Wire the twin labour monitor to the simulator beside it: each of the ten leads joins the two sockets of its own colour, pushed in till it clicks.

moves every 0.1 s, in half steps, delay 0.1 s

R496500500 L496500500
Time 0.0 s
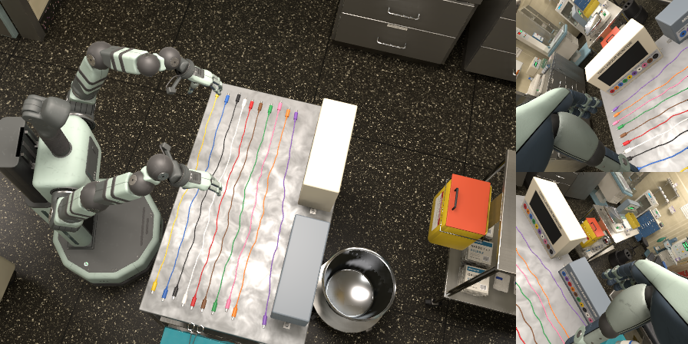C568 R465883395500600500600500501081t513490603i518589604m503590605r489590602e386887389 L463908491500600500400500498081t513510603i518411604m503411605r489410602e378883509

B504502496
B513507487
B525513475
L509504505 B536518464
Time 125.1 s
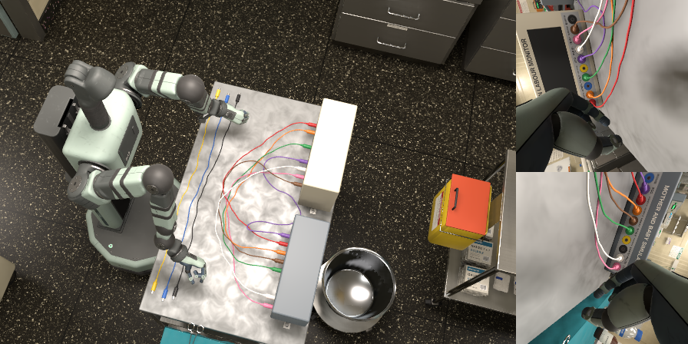C568 R453985347503565424599511513008t513524605i513554605m505537562r492534555e432882401 L493986513542571557420500559008t513475605i513446605m505464563r492466555e453884479

R433530504507548486500e536572505 L477532585502454499500e534562511
R448534498505540488500e532570502 L487532568502464499500e528550511
R467534494502528491500e521558486 L496528547502476499500e521536517
R482524495500516494500e509536481 L499518527500486500500e514522515
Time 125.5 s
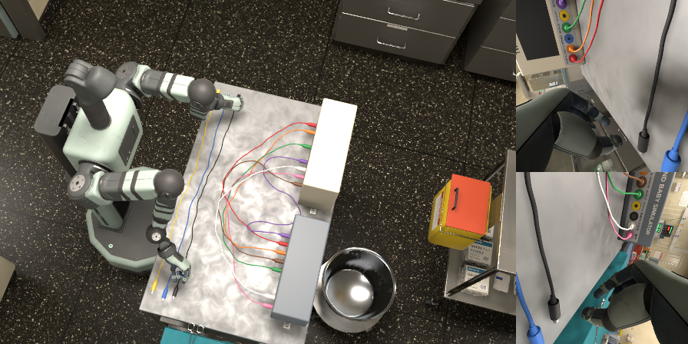C568 R438991348485570430598502481008t513524605i513554605m505537562r492534555e439895402 L488993531522571567405500531008t513475605i513446605m505464563r492466555e461895482

R493510496 L499506511e504506507
Le501500502
hold
hold
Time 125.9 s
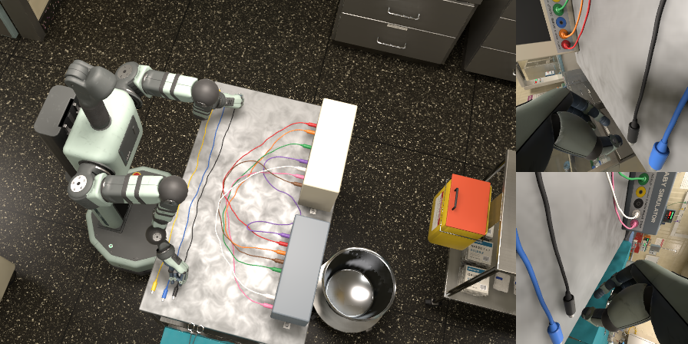C568 R436995347482570431597500474008t513524605i513554605m505537562r492534555e440900399 L488995534517571568403500525008t513475605i513446605m505464563r492466555e462898484

hold
hold
R498500501
R498500501
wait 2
R496514499 L497514503
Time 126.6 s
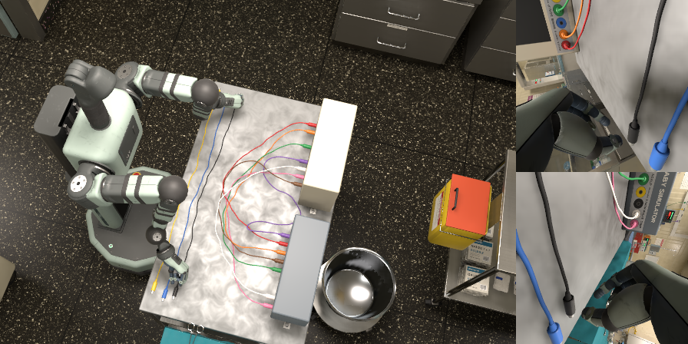C568 R436995347482570431597500475008t513524605i513554605m505537562r492534555e440900399 L488995534518571568403499525008t513475605i513446605m505464563r492466555e462898484

R494528500 L497528503
R496536501 L499534502
R496536501 L501534502
R496528501 L496528501
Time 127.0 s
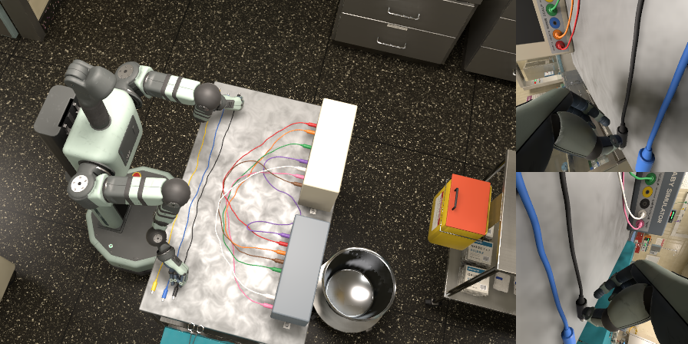C568 R436999347482570431597500474008t513524605i513554605m505537562r492534555e442906400 L488999535518571568403499526008t513475605i513446605m505464563r492466555e464904484

R496518501 L496518501501498498500
hold
L498500501500500500500
R498500501t500500499 L498500501
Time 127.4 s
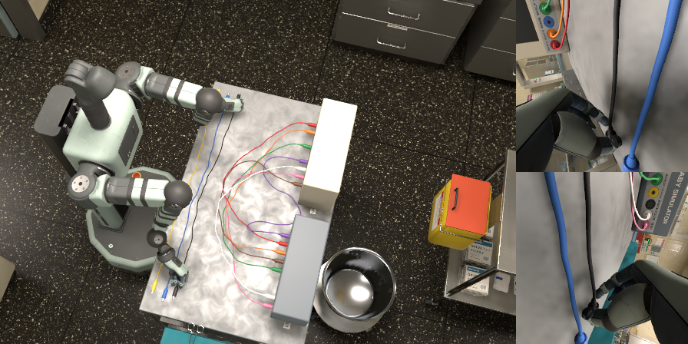C568 R436999347482570431597500475008t512524605i513554605m505537562r492534555e443912400 L488999535518570569403500525008t512475605i513446605m505464563r492466555e465909483

Rt500505499i500498500 Lt500495500i500503500
Rt500506500i500497501 Lt500494500i500504500
Rt500505500i500497500 Lt500494500i500505500
Rt500504500i500495500 Lt501494500i501505500
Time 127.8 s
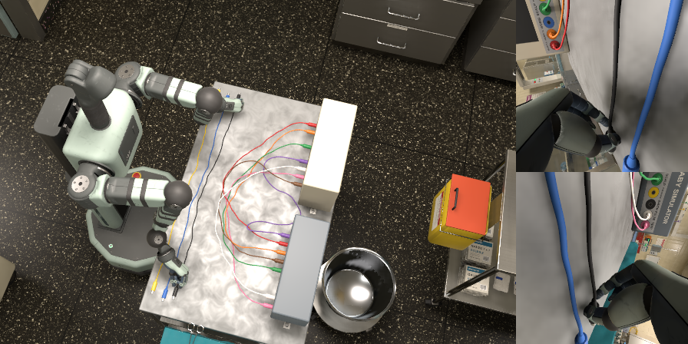C568 R436999347482570431597500475003t512528605i513552606m505537562r492534555e443912400 L488999535517571569403500525004t512472605i513447606m505464563r492466555e465909483

Rt501505500i501494500 Lt500494500i501506500
Rt500505500 Lt500494500i501506500
Rt500505500i501494500 Lt500498499i501504499
Rt500503498i501495498m500500499 Lt501496498i501505498m500500498r500500499
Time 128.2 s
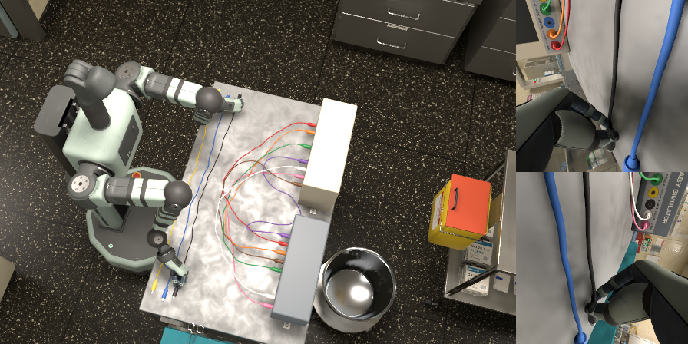C568 R436999347482570431597500475000t512532605i513549606m505537562r492534555e443912400 L488999535518571569403500525000t512467606i513450607m505463563r492466555e465909483

Rm500500498r500500498 Lr500500498
Rt501503498m500500497 Lt500493498i501508498m500500497
Rr500500497 Lm500500497r500500498
hold
